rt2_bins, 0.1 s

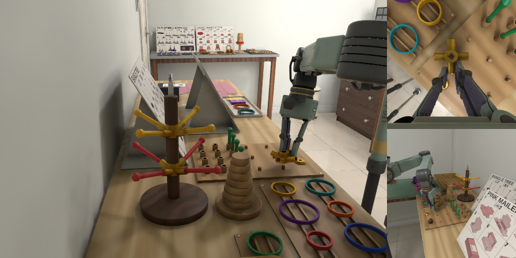R 407 -256 47, 27 6 -96, 22 -98 0, 16. Base. Camera 1105 224 399, -57 -75 -34, -80 60 0

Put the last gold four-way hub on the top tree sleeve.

0 141 126 141 128 128 129 255 128 128 128
